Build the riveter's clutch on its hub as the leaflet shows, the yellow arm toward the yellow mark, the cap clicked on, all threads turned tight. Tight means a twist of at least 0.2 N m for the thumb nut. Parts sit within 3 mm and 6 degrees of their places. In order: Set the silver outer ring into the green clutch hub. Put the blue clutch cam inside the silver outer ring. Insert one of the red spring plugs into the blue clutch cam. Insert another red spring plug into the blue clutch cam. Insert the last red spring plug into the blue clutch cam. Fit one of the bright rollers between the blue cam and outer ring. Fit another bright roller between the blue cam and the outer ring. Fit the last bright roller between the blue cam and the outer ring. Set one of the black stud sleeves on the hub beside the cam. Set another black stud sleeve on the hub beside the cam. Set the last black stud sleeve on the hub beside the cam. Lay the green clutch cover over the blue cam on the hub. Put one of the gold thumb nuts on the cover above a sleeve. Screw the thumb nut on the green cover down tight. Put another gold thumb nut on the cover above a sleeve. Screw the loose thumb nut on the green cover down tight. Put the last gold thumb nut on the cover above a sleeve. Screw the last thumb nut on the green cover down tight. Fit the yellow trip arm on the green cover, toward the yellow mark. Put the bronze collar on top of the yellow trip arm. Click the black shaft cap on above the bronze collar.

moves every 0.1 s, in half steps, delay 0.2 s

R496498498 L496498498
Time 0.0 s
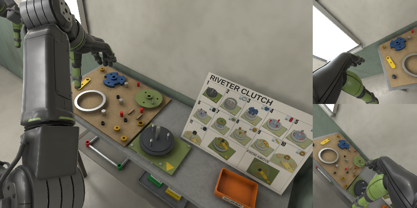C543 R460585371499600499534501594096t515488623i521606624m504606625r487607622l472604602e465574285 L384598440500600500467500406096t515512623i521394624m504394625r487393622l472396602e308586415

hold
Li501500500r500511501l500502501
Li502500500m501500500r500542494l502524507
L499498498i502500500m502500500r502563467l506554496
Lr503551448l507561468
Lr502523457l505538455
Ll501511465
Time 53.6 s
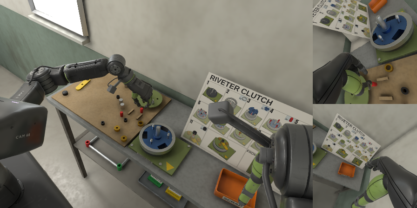C543 R553585301499600499567501575096t515488623i521606624m504606625r487607622l472604602e525574218 L493661422505599515405500530000t516465622i517444623m506457572r490460565l479461558e397630413

hold
Lt500501500i499498500
L498496498
hold
L498498498
L498506498
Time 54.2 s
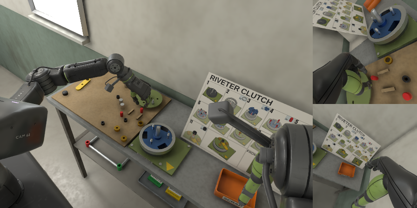C543 R553585301499600499567501575096t515488623i521606624m504606625r487607622l472604602e525574218 L493661423506598516406500533012t515472625i515434625m506457574r490459566l479461560e397630413

L500516498500502502500
L500526498
L500528498500500500500
L498522498
L498512498
hold
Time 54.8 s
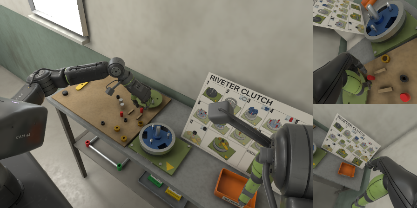C543 R553585301499600499567501575096t515488623i521606624m504606625r487607622l472604602e525574218 L493667423505599516406499533012t515472625i515434625m506457574r490459566l479461560e396633413

hold
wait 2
Lt500494500i500505500
L500500500
Lt500494500i501506500
Lt500495500i501506500
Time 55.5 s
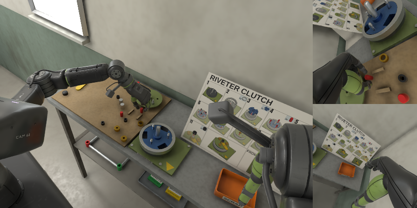C543 R553585301499600499567501575096t515488623i521606624m504606625r487607622l472604602e525574218 L493668423505598517406499533006t515468625i515438626m506457574r490459566l479461560e397633413

L498498498t500495500i501506500
Lt500497499i500504499r500500499
Lt501492497i501508497m500500498r500500498l500500498
Lt502487495i502512495m500500497r500500497
Lt501486495m500500497r500500497l501500497
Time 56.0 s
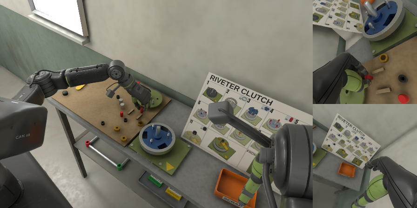C543 R553585301499600499567501575096t515488623i521606624m504606625r487607622l472604602e525574218 L493669423505598517406499533002t515466625i516442626m506456573r490459565l479461559e397633413

L498496498t501486495i502513495m500500497r500500497
L498482498m500500497r500500497l501499497e503486504
L502464498t501487496m500500497r500500497
L511450485500502500500m500500497r500500497l500500498
L526446466500506500500m500500497r500500497l500500498
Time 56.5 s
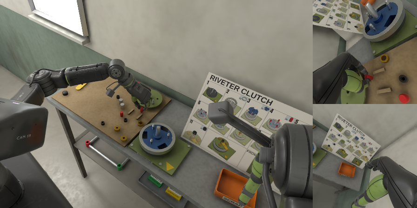C543 R553585301499600499567501575096t515488623i521606624m504606625r487607622l472604602e525574218 L493665423505598517406499533001t515465624i516441625m506456569r490460561l479460555e397631413

L543458442500508500500
L556472425500506500500m500500497r500499498l500499498
L561478420500506500500e564482493
L560480418500508500500
L561478420500508500500m500499498r499499499l500499499
